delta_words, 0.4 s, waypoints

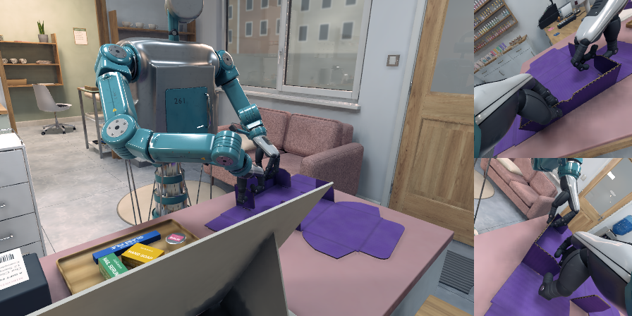R 50 383 804, 8 99 10, 64 -12 76, 24, tips 16 20 107, 16 74 108, 6 43 74. L 97 370 947, -13 98 -17, -79 0 62, 0, tips 15 -38 124, 21 -49 125, 6 -51 124. Base. Camera 1223, 1 31 95, 100 -2 0

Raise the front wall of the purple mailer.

R left 9 up 31 near 6 tipaway 1 cw 2 open 1t500499500i500500500m500500500 L right 0 tipaway 0t506461477i497527483m499511493 B500500500
